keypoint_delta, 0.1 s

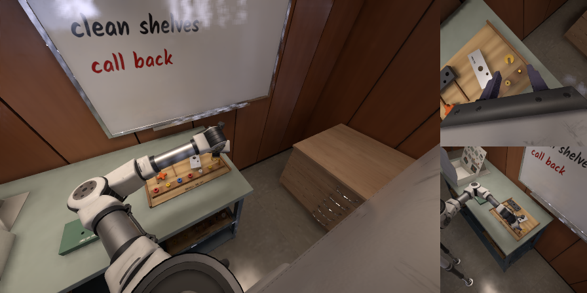R -15 495 509, 1 82 57, 100 0 -2, 55. Base. Camera 634, 0 68 74, 100 0 0

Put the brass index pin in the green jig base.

R503501503524499500476499500 B500500500
